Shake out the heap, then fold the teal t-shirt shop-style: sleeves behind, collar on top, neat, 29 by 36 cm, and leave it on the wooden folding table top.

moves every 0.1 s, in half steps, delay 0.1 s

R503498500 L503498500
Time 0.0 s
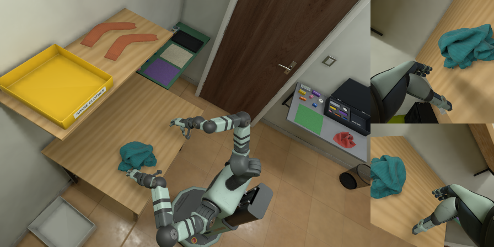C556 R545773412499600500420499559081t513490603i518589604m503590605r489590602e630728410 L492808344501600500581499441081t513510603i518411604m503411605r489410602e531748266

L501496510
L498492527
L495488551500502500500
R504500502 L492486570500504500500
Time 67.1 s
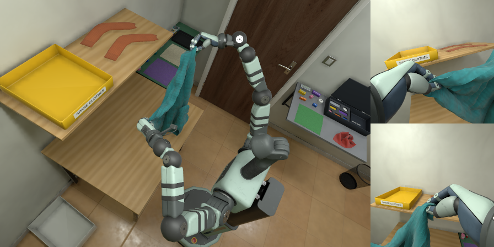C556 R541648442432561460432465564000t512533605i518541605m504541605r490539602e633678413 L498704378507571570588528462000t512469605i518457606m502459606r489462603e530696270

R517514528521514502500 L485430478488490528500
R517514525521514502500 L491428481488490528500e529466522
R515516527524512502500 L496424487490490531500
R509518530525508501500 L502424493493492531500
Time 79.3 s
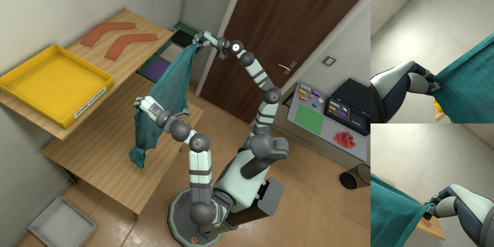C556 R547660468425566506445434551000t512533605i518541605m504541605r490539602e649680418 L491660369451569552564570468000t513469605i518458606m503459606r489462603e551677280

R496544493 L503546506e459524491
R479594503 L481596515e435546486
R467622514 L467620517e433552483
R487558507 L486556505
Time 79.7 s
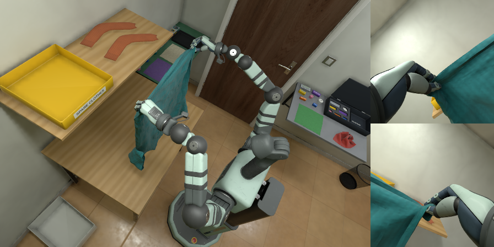C556 R545670468425566507445433551000t512533605i518541605m504541605r490539602e652682421 L491671371450569552564570468000t512469605i518458606m503459606r489462603e543682278

R520460487 L522458488
R554384469 L555386468e536468521
R561374465 L564378463e539468530
R525456483 L525460483
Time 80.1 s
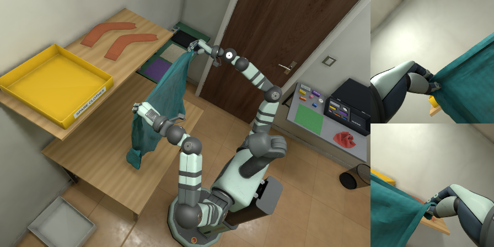C556 R545669468426567506445434551000t512533605i518541605m504541605r490539602e654681420 L491669371451570552564570468000t512469605i518458606m503459606r489462603e543682278

R477564510 L474562513
R442622535 L437620532
R441614533 L438614533
R483534508 L481536509
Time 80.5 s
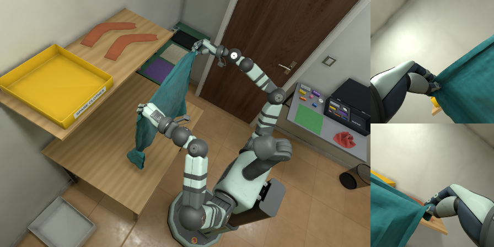C556 R546673468425566507445433551000t512533605i518541605m504541605r490539602e653683421 L491673371450569552564570468000t512469605i518458606m503459606r489462603e540685278

R532442481 L530446480
R562384464 L565386461
R561384465 L561386463
R522446485 L523446487
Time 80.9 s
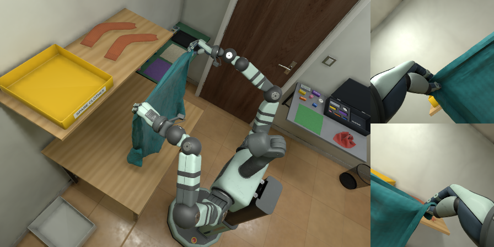C556 R546669468425566506445434551000t512533605i518541605m504541605r490539602e655681420 L491669371451569552564570468000t512469605i518458606m503459606r489462603e543683277

R481516509 L481516509e484510509
R465544521 L463544518
R474536513 L471536513
R496512501
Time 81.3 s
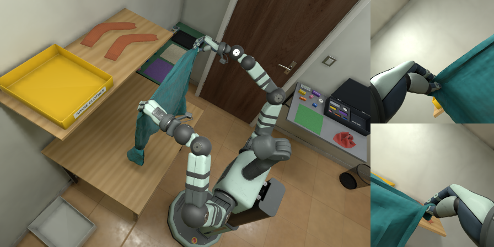C556 R547666467426567506445434551000t512533605i518541605m504541605r490539602e652681419 L493666370451570552564570467000t512469605i518458606m503459606r489462603e543682280

L515496489
hold
hold
hold
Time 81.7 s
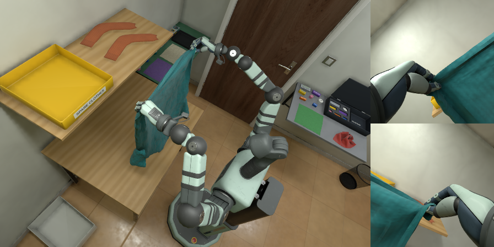C556 R547667467425566507445433551000t512533605i518541605m504541605r490539602e653681419 L493667370450569552564570468000t512469605i518458606m503459606r489462603e543683279

hold
R496502501
B501505506
B501517520
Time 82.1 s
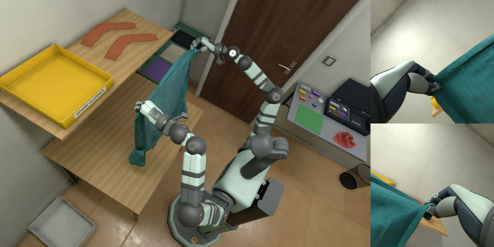C556 R545668468426567506445434551000t512533605i518541605m504541605r490539602e652681419 L491668371451570552564570467000t512469605i518458606m503459606r489462603e542683278

L505496487 B502532538
B502544553
B502551562
B502553564
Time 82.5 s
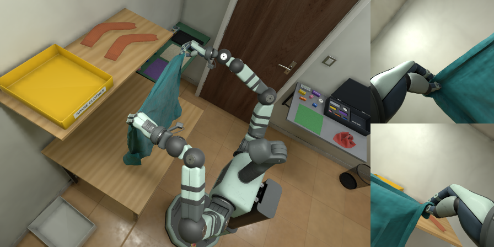C556 R527668452425566499441433546000t512533605i518541605m504541605r490539602e636681412 L483667350445569547566570474000t513469605i518458606m503459606r489462603e540683261

B502549559
B502540547
B501526531
B500511513
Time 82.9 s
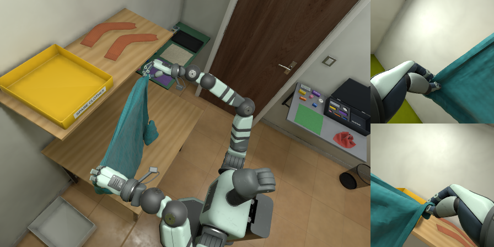C556 R491668410427567487433434534000t511533605i518541605m504541605r490539602e609681395 L465669302439569538571570486000t513469605i518458606m503459606r489462603e540683230

hold
hold
hold
hold
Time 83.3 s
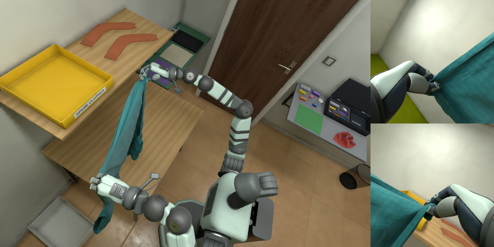C556 R490668409427566485433434533000t511533605i518541605m504541605r490539602e606681393 L467668301437569536570570487000t513469605i518458606m503459606r489462603e540682227

hold
hold
hold
hold
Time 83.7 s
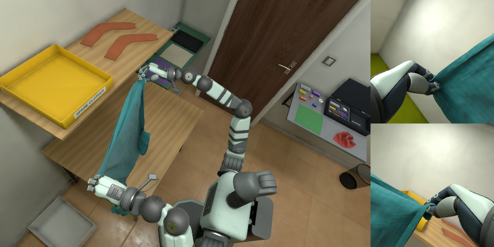C556 R489668407427566485433434533000t511533605i518541605m504541605r490539602e606681392 L465668298438569536571570488000t513469605i518458606m503459606r489462603e540683226

hold
hold
R502498496
hold
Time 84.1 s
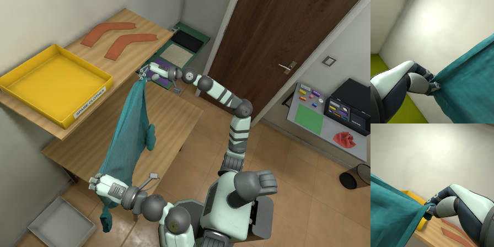C556 R490668408427566485433434533000t511533605i518541605m504541605r490539602e606681392 L466668300438569536570570487000t513469605i518458606m503459606r489462603e540683226

hold
hold
hold
hold
